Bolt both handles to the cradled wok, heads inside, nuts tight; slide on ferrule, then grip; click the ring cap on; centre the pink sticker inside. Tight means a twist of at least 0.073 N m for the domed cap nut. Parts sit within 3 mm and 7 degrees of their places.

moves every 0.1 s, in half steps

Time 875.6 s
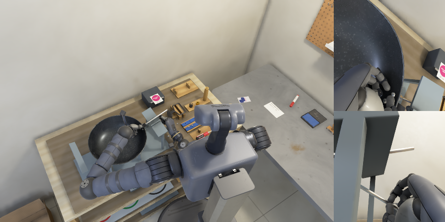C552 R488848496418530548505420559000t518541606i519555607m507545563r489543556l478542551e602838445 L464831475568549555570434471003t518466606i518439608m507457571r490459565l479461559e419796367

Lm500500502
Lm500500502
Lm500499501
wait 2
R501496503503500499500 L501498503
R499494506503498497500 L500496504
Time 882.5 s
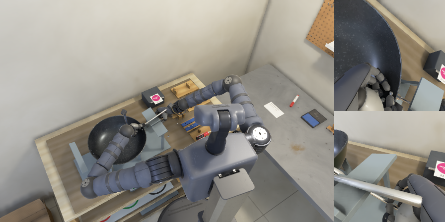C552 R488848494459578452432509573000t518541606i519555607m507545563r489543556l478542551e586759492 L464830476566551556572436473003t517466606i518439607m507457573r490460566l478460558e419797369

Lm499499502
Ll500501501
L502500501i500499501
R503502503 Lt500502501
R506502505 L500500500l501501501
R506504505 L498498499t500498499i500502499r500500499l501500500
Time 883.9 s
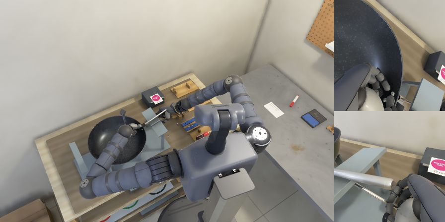C552 R492851497459578452432509573000t518541606i519555607m507545563r489543556l478542551e587760492 L463829475566551556572436473003t518467607i518439608m506457574r490460566l479461559e418795367

hold
R502504490501504503500 L502500496500502500500
R509506484508510506500e592594504 L501500492501506503500
R521508483514516508500e616636491 L503500488503512503500
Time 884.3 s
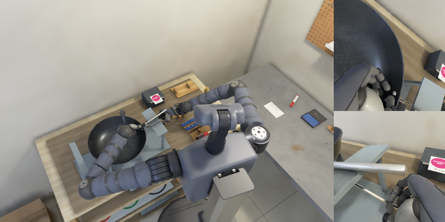C552 R493852495455578457435505576000t518541606i519555607m507545563r489543556l478542551e596769493 L463829473567551554572437471003t518467607i518439608m506457574r490460566l479461559e418794366

R531506485520522514500e614654466 L507498485503516503500
R532510482524526515500 L506498481503518503500
R531510479528530517500 L504498477502518505500
R533512471530534520500 L504500476504522506500
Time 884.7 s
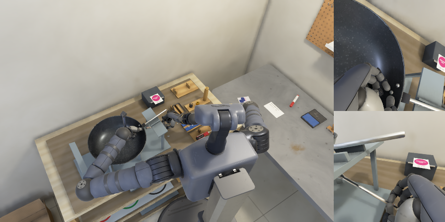C552 R500855492441579482452484586000t518541606i519555607m507545563r489543556l478542551e617800483 L465829469572553545569440460003t518467607i518439608m506457574r490460566l479461559e417789363

R534514469530536520500 L506500476504522506500
R528512473525530518500 L505498478502518505500
R518508480518520513500 L504498486501514503500
R507504490510510507500 L501500494
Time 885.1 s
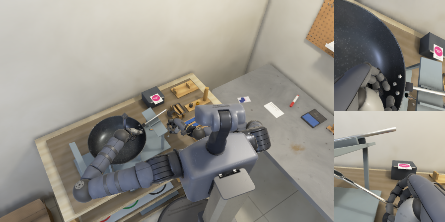C552 R505857488432573507472465590000t518541606i519555607m507545563r489543556l478542551e625820465 L466829465576554537565443450003t518467607i518439608m506457574r490460566l479461559e416784360

R500502496503502503500
hold
L502500501
R498496499502500501500 L502500501495496498500
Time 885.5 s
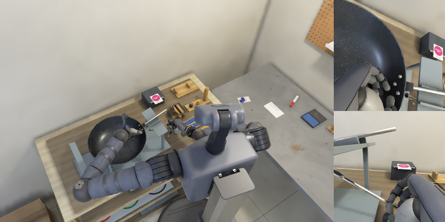C552 R505857488431572508473464589000t518541606i519555607m507545563r489543556l478542551e625821464 L466829465576554537565442451003t518467607i518439608m506457574r490460566l479461559e416784360

R493490497510504507500 L502500501475484487500
R487486494517506512500 L503500503456470476500
R483484490519508515500 L504500506441460469500
R482482492521510516500 L504500506434456466500e508536574
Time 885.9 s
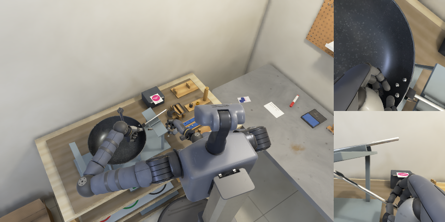C552 R502853487426564520481451585000t518541606i519555607m507545563r489543556l478542551e623826459 L466829465577552537559420490003t518467607i518439608m506457574r490460566l479461559e417791368

R485486493517506512500 L505500504432456465500
R489488495508504506500 L505500504431456464500
R492492494 L505500504431454462500
R492494494502500501500 L505500504434456466500
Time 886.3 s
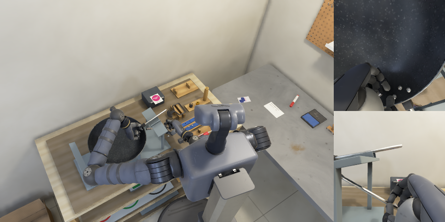C552 R500851486424560526485446583000t518541606i519555607m507545563r489543556l478542551e620830455 L467829466578549537528418549003t518467607i518439608m506457574r490460566l479461559e419797383

R491494496 L505500504440460468500
R493496497 L505500502451466473500
R495496496 L505502502472482485500
R495496496 L505502502
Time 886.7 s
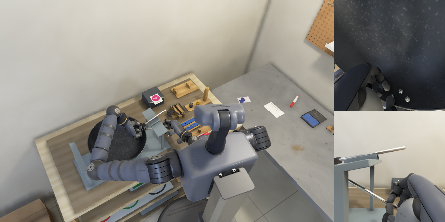C552 R498850485424559526485445582000t518541606i519555607m507545563r489543556l478542551e619830455 L468829467579548538504434575003t518467607i518439608m506457574r490460566l479461559e422799390

R495496496 L505502502500500500500
R496496498 L505502502
R496496498 L505504502
R496498498
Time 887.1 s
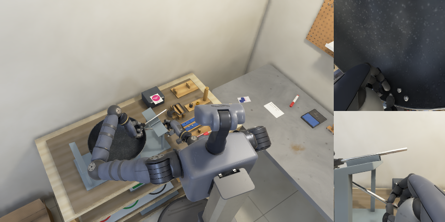C552 R497849485424559526485445582000t518541606i519555607m507545563r489543556l478542551e618830455 L469830468579548538505434575003t518467607i518439608m506457574r490460566l479461559e422800391

R496498498
hold
R499498497t503524482
R499498497
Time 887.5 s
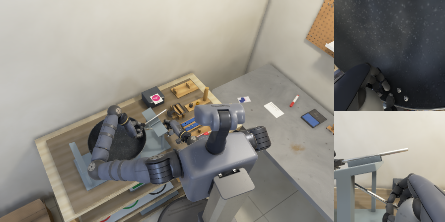C552 R497849485424559526485445582000t518541606i519555607m507545563r489543556l478542551e617831455 L469830468579548538505434575003t518467606i518439608m506457574r490460566l479461559e422800391

hold
hold
hold
hold
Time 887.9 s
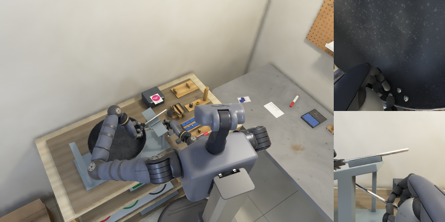C552 R496849485424559526485445582000t518541606i519556607m507545563r489543556l478542551e617831455 L469830468579548538505434575003t518467606i518439608m506457574r490460566l479461559e422800391

Lt500498500i500502500
L502500501t500495500i501505500
hold
Lt500501500i501505500
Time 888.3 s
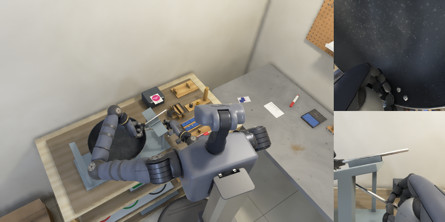C552 R496849485424559526485445582000t518541606i519556607m507545563r489543556l478542551e617831455 L469830468579548538505434575000t517464607i519444608m506457574r490460566l479461559e422800391

Li500505500
Lt500503500i500505500
Lt500499499i500501499m500500499r500500499
Lt500496498i500501498m500500497r500500497l500500498
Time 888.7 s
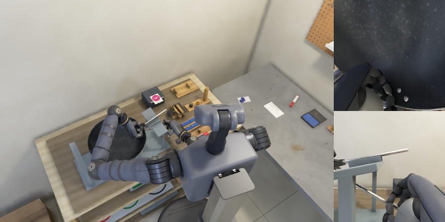C552 R496849485424559526485445582000t518541606i519556607m507545563r489543556l478542551e617831455 L469830468579548538505434575000t517466606i519447608m506457574r490460566l479461559e422800391

hold
Lt500495499i500503499m500500497r500500497l501500497
Li501504499m500500497r500500497
Lt501495498m500500497r500500497l501499498
Li501505498m500500497r500500497l500500498
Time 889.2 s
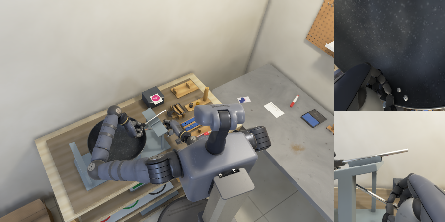C552 R496849485424559526485445582000t518541606i519556607m507545563r489543556l478542551e617831455 L469830468579548538505434575000t517465607i519446608m506457569r490460561l479460556e422800391

hold
Lm500500497r500499497l500499498
R500500500498500499500
R499498502485492493500 L503500499511506505500
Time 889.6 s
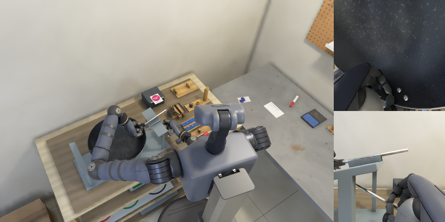C552 R496849484424560525485446583000t518541606i519556607m507545563r489543556l478542551e617831455 L469830468579548538505434575000t518465607i519446608m506457566r490459558l478459553e422800391

R497496503466480483500e509454559 L503502499525514513500m500499498r500499499l500499498
R497496501455474478500 L502502501532520517500
R498496499452472476500e501414590 L502502501534520517500
R498498499452470476500 L502500501534520517500t500496498i501503499r500499500l501500500
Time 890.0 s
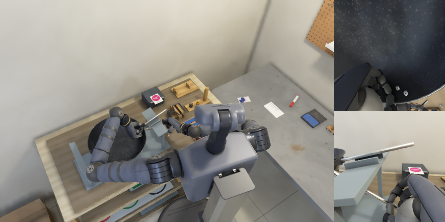C552 R496850484432573493464475590000t517541606i519556608m507545563r489543556l478542551e619818470 L469830468578549539521421558000t518464606i519447608m506456564r490458557l478458552e421799387

R498498499453470477500 L502500501534520517500m500500501l501501501
R498496499457474478500e474386578 L503502499533518515500
R498496499463478481500 L503502499529516513500
R497496501464480482500 L502500501525516513500i500503498m500500502r499500501l500500501
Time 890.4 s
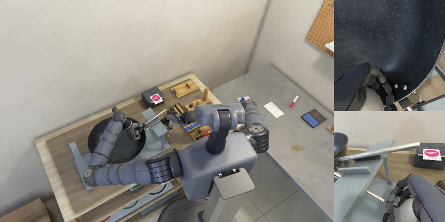C552 R497850482448575458446509583000t518541606i519556607m507545563r489543556l478542551e614796485 L469830468578549540537413534000t518464606i520446608m506456565r490458558l479459552e419797381

R499498502466482483500e458418536 L504500502523514513500
R498498504470482484500e465454519 L504500502524514511500
R497500501470482484500e470498504 L503500499524514511500
R497498501466480483500e468532492 L503502499525514513500
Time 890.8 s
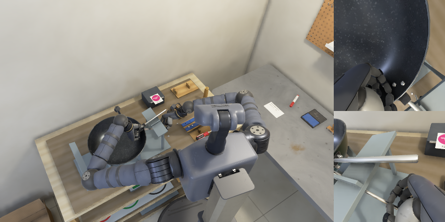C552 R497850482464568436438535571000t517541606i519556607m507545563r489543556l478542551e607786490 L469830468578549540547413514000t518463605i519446608m506456566r490458559l478459553e418796377

R498500499459476479500 L502502501528518515500
R499500497453472477500 L502502501532520517500
R497500497452470476500 L502502501536520518500
R497500497453472477500 L502502501534520517500
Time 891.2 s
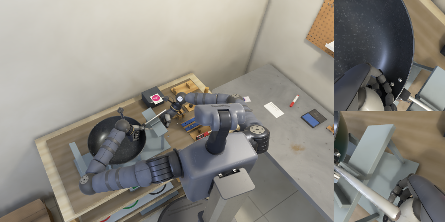C552 R498849482489547412435564542000t517541606i519556607m507545563r489543556l478542551e593792488 L469830468577549541558419487000t518463605i519446608m506456566r490458559l478459553e418794370

R497500497459476479500 L502502501529518513500
R497500497464478482500 L502502501526514512500
R498500495474486488500 L504502500518510508500
R498498495487494494500 Lt499498500i500504498
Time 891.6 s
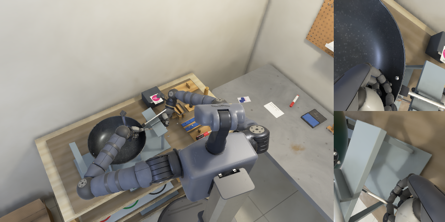C552 R498848481507523403440579514000t517541606i519556607m507545563r489543556l478542551e573794482 L469830468577548541562429467000t518463605i519446608m506456566r490458559l478459553e417791365

R500498496496498498500
hold
L504502500498500499500
R499500497 L503502499480490491500t500499500i500502499
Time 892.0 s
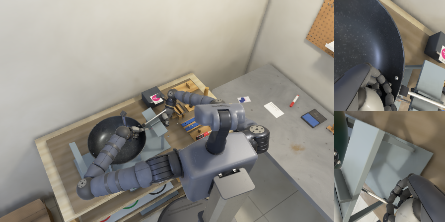C552 R498848481508522403440579513000t517541606i519556608m507545563r489543556l478542551e572794482 L469830468577548541562429466000t518463605i519446608m506456566r490458559l478459553e417791365

R501500498 L501502498455474478500t500501500i500499500
L503500499438462468500t500502500i500498500
R504502502 L501498498431460464500t500503501i499497500
R503502503511506505500 L500496500439466470500t500503500i499497500
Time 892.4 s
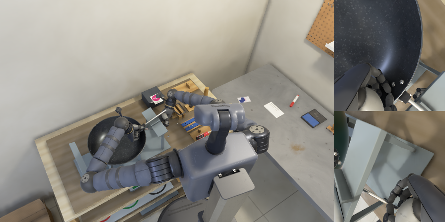C552 R498848481508522403440579513000t517541606i519556608m507545563r489543556l478542551e572794482 L469830468578548540548413513000t518465606i519444608m506456566r490458559l478459553e419796376

R504502502525514513500 L500496500455474478500t500501500i499495500m500500502r500501501l500501501
R504498500532520517500 L503498499466480483500m500501504r500500502l500500502
R503496497534522517500e592486524 L503498499467482485500t500500501r500500502l500500503
R503498499537524519500 L501498498464480482500m500501504r500500502l500500503
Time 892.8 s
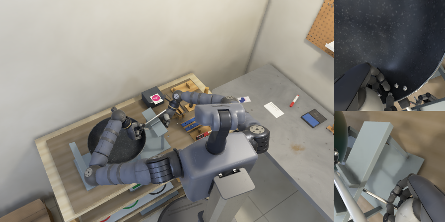C552 R498849481493543410436567537000t517541606i519556608m507545563r489543556l478542551e590793487 L469830468578549539530416546003t518466606i518439608m506457570r490458560l478459555e420799384

R503500499548530524500 L498498499453472477500r500500502
R501498498558534528500e584458514 L497498501448468474500m500500502r500500502l500500502
R502494496549530527500 L502496501463478481500m500500502r500500502
R501494492536522523500 Lr500500502l501500501
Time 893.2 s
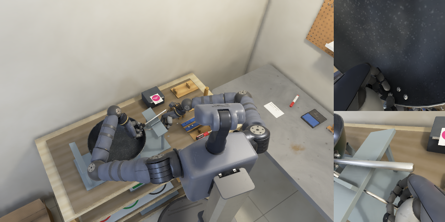C552 R498850483465568436439535571000t517541606i519556608m507545563r489543556l478542551e607786490 L469829468579548539505433574004t518467607i518439608m506457573r490458563l478460558e422800391

R499498493529516518500 Lm500499502
R498498495528516515500 Lr500500501
R498498499528518515500e535586461 Lr500501501l500501501
R498498499533520519500e537618438
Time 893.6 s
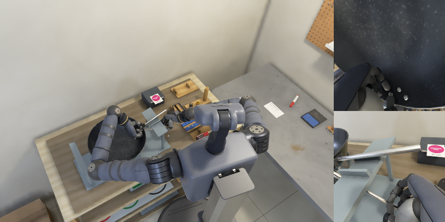C552 R497850482450575457445511583000t517541606i519556608m507545563r489543556l478542551e614795485 L469829468579548538504434575004t518467607i518439608m506456574r490459565l478460559e422800391

R501500498540524523500e531638411 Lr500501501
R501500498547528523500e522634393 Lr500501501l501500501
R502500501547530523500
R500500500547530523500e500606379 L500502500l501500500
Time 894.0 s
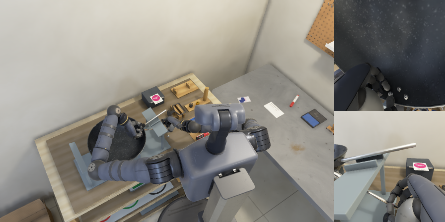C552 R496849483432573492463476590000t517541606i519556608m507545563r489543556l478542551e619822466 L469829467579548538504433574004t518467607i518439608m506456574r490460566l479461560e422800391

R499502497544528524500e486606356 L502504501
R499502497543526522500e475596335
R503506499531520514500 L503500499
hold
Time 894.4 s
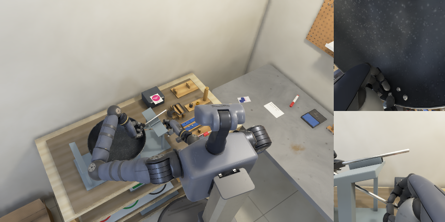C552 R496849484424560524484446583000t517541606i519556608m507545563r489543556l478542551e616840437 L469830467579548538504433574004t518467607i518439608m506456574r490460566l479461560e422801391

hold
hold
hold
hold
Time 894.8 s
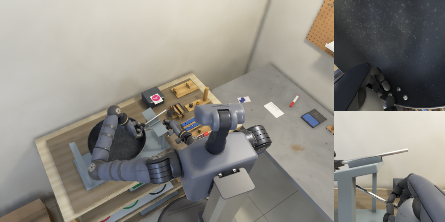C552 R496849485424559526485445583000t517541606i519556608m507545563r489543556l478542551e615840436 L469830468579548538504433575004t518467606i518439608m506456574r490460566l479461560e422801391

R500498500
L502500501
R501498503
hold
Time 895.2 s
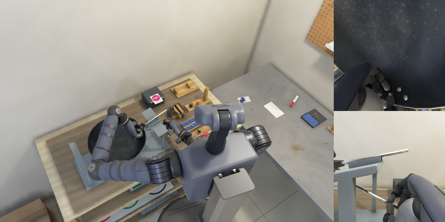C552 R496849485424559526485445583000t517541606i519556608m507545563r489543556l478542551e615840436 L469830468579548538504433575004t518467606i518439608m506456574r490460566l479461560e423801391

hold
R500500500
hold
L503500499
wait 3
L502502501
hold
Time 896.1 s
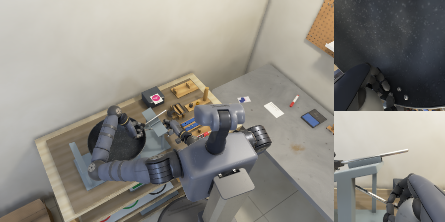C552 R496849485424559526485445583000t517541606i519556608m507545563r489543556l478542551e615840436 L469830467579548538504433574004t518467606i518439608m506456574r490460566l479461560e422801391

hold
Lt500497500i501504501
L504500502t500496500
L504500502i501505500
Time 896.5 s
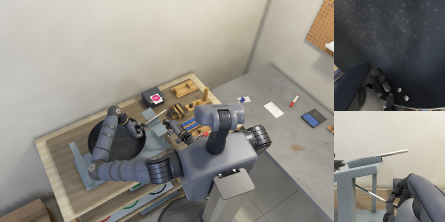C552 R496849485424559526485445583000t517541606i519556608m507545563r489543556l478542551e615840436 L469830467579548538504434575001t518465607i519442608m506456575r490460566l479461560e423801391

Lt500502500i500505500
Li500505500
Lt500501500i499500500
Lt500497498i500500499m500500498r500500499l500500499
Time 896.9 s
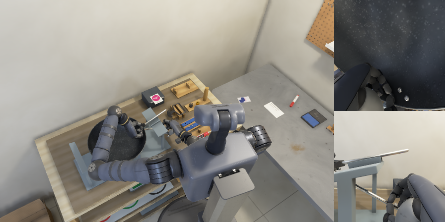C552 R496849485424559526485445583000t517541606i519556608m507545563r489543556l478542551e615840436 L470830467579548538504434575000t518466607i519447608m506456575r490460566l479461560e423801391

Li500501498m500500497r500500497l500500497
Lt500496499i500503499m500500497
Lm500500497r500500497l501500497
Lm500500497r500500497l501499498
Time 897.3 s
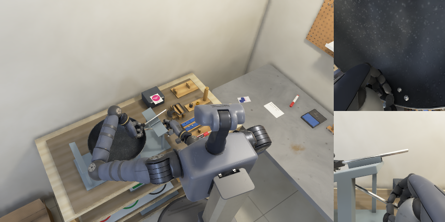C552 R496849485424559526485446583000t517541606i519556608m507545563r489543556l478542551e615840436 L470830468579548538504434575000t517464606i519446607m506456571r490460563l479461557e423801391

Lm500500497l501499498
Lm500500497r500499498l500499498
hold
Lm500500497r500499498l500499498
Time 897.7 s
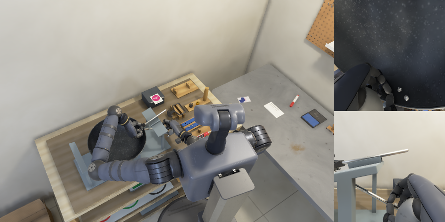C552 R496849485424559526485446583000t517541606i519556608m507545563r489543556l478542551e615840436 L470830468579548538505434575000t517464606i519446608m507456567r490459560l479459554e423801391

R500498500498498499500 L502500501502502501500
R499498502484490493500e512476556 L502500501513508506500
R499498502466480483500 L502500501523514513500
R501498503458474477500 L502502501530518516500t500496498i501504498r500499500
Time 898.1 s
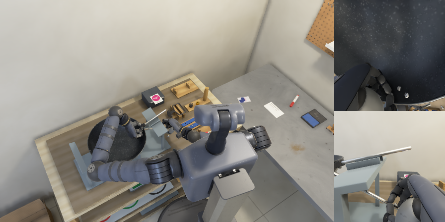C552 R496849484427568508473461588000t517541606i519556608m507545563r489543556l478542551e617835447 L470830468578549538514426566000t518464606i519446608m507456565r490459559l479459553e422800390

R499500502453470477500 L502502501534520517500
R499500502452470476500 L500500500536520516500
R499500502452472474500 L500500500536520516500i501505498m500499499r500499498l500500499
R501500503452472474500e482402593 L500500500534520517500
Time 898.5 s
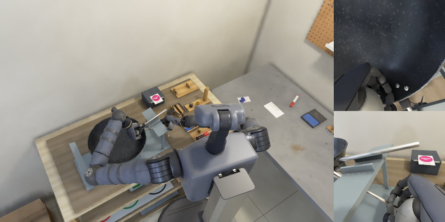C552 R496850483443576468451499587000t517541606i519556608m507545563r489543556l478542551e617818470 L469830467578549539533415541000t518464606i519446608m507455565r490458558l478459552e420799384

R501498503452472476500 L502500501532520517500
R500498504453474477500e464446545 L501500503532520517500
R498500504452472476500 L500500500534520517500e491484467
R499500502448468474500 L500500500537520519500
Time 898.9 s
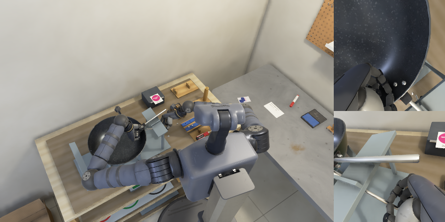C552 R497849482467566433438538568000t517541606i519556608m507545563r489543556l478542551e610805481 L469830468578549540548413513000t518464606i519446608m507455564r490458557l478459552e419797377

R498498504446468474500 L500502500539522520500i500504498m500501501r500500501l500500501
R496500500446468474500 L502500501540524518500
R496500498450470475500 L502500501536522518500
R499498497456474480500 L502500501530518516500
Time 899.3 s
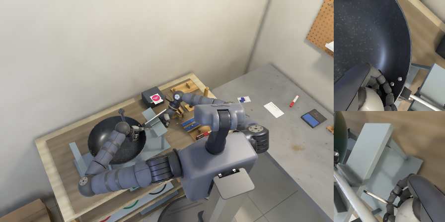C552 R498849482496539408436570532000t517541606i519556607m507545563r489543556l478542551e590802483 L469831468577549540560422480000t518464606i519446608m507456565r490458558l478459553e417793369

R498498499464478484500 L502500501527516512500
R498500499470482484500 L502500501522512510500
R499500497483490490500 L502500501513506506500
L504500502504502502500
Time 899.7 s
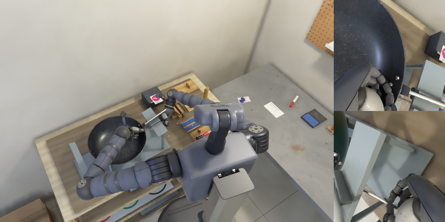C552 R498848481508521403441580512000t517541606i519556608m507545563r489543556l478542551e572799479 L469831468577548541562430466000t518464606i519446608m507456565r490458558l478459553e417791365

hold
L504498500
hold
hold
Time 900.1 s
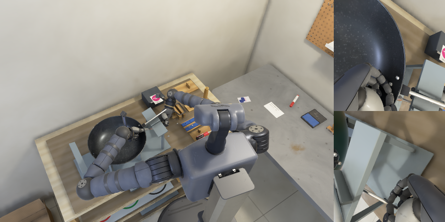C552 R498848481509522403441580513000t517541606i519556608m507545563r489543556l478542551e571799479 L469831468577549541562430466000t518463606i519446608m507456565r490458558l478459553e417791365

R500498500499500502500 L502498501473484486500t500498499
L503498499447468472500t500499500i500502499
L502498501434460466500t500501500i500499500
R500500500502502501500 L501498498432460467500t501502500i500498500
